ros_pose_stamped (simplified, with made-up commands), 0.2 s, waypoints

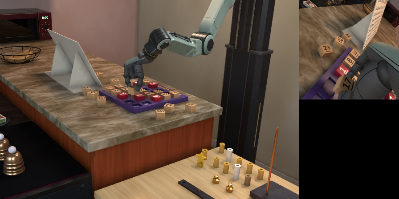R 700 24 94, 0 -2 -100, 14 -99 2, 18, tips 20 31 149, 20 82 150, 8 53 78, -13 51 70. Base. Camera 1623 1278 585, -59 -73 -33, -78 62 4
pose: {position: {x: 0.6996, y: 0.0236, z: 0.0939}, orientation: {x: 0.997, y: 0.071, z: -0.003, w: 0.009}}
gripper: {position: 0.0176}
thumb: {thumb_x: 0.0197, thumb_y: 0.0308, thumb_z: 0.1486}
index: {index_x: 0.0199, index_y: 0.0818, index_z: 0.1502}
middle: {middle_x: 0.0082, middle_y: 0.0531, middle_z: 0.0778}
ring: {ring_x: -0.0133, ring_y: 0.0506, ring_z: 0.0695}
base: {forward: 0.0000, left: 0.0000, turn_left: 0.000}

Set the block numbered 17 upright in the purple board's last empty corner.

pose: {position: {x: 0.7134, y: 0.0571, z: 0.0848}, orientation: {x: 1.000, y: 0.019, z: -0.003, w: 0.003}}
gripper: {position: 0.0021}
thumb: {thumb_x: 0.0196, thumb_y: 0.0371, thumb_z: 0.1475}
index: {index_x: 0.0203, index_y: 0.0755, index_z: 0.1490}
middle: {middle_x: 0.0082, middle_y: 0.0531, middle_z: 0.0777}
ring: {ring_x: -0.0133, ring_y: 0.0507, ring_z: 0.0696}
base: {forward: 0.0001, left: 0.0000, turn_left: 0.000}
